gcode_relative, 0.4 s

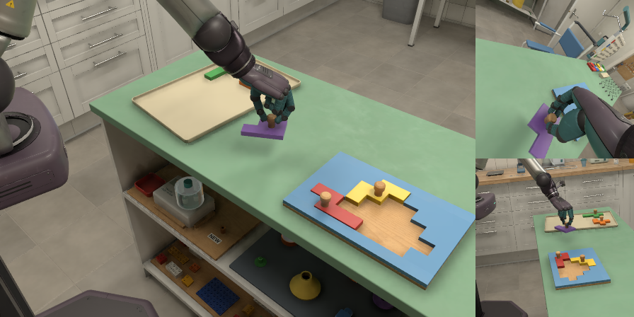R 578 -98 111, 1 -1 -100, 81 -59 2, 15, tips 15 31 124, 24 61 126, 7 61 125, -11 43 56, -22 42 51. Base. Camera 88 -777 676, 39 67 -63, 85 -53 -4

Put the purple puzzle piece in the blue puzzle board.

G91 G1 X25.6 Y-93.2 Z-0.3 A0.0 B0.0 C-9.4 S0.2
